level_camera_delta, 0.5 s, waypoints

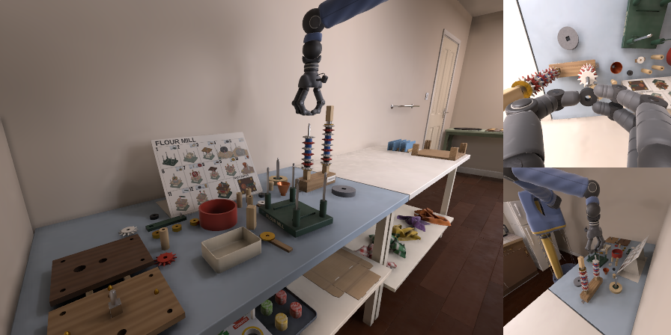R 252 33 1029, 0 100 0, -87 0 -49, 19, tips 0 -22 159, 15 19 160, -15 19 160. Base. Camera 376, 0 25 97, 100 1 0

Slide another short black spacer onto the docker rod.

R501521496502500500497t500501500i500499500m500497499 B500500500
